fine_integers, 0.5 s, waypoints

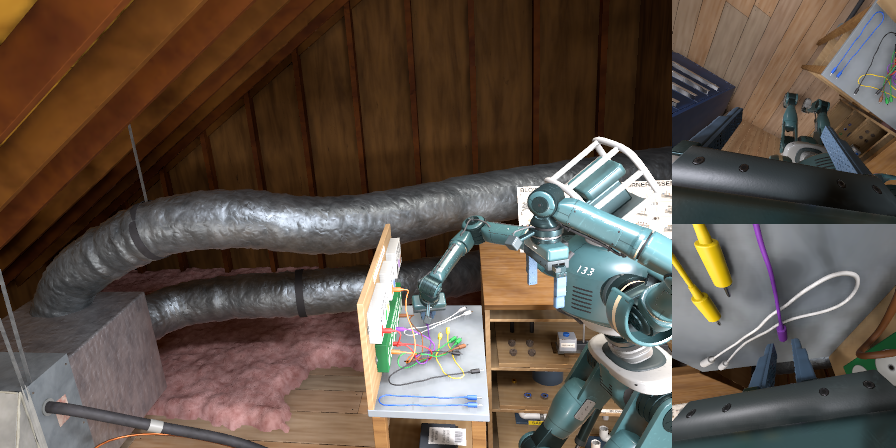R 412 -448 39, -8 -57 -82, 99 -14 0, 22. L 331 250 448, 0 0 -100, 0 -100 0, 110. Base. Camera 886 1316 1038, -10 -94 -32, -98 14 -11
41195,-44804,3928,20127,17534,-6322,2232,33107,25032,44823,31410,5,3,11000,0,0,0

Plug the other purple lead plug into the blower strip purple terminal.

41566,-44847,2747,20189,17529,-6164,2232,33105,25032,44824,31410,5,4,11000,1,2,1
